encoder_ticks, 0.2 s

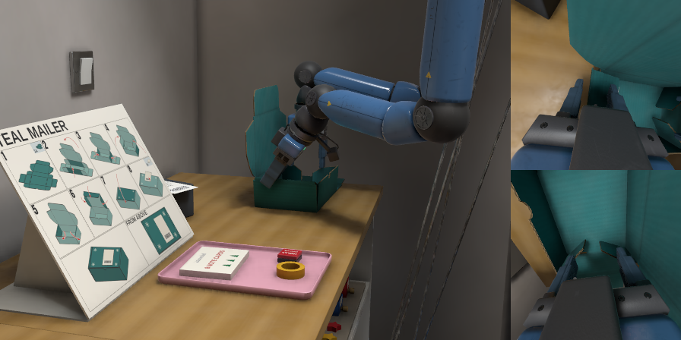R joints 3 -2 106 0 -103 -93, 422 -234 78, 1 -1 -100, 100 -1 1, 71. L joints -39 -4 100 -15 -64 40, 462 -28 78, 56 -16 -82, -7 -99 14, 45. Torso joints 782. Camera 84 1412 401, 27 -94 -20, -96 -28 0
2081,2025,3250,2044,873,994,71,1605,2005,3187,1883,1318,2504,45,782

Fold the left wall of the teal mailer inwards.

2081,2025,3235,2044,886,994,72,1633,2001,3190,1955,1338,2457,42,782
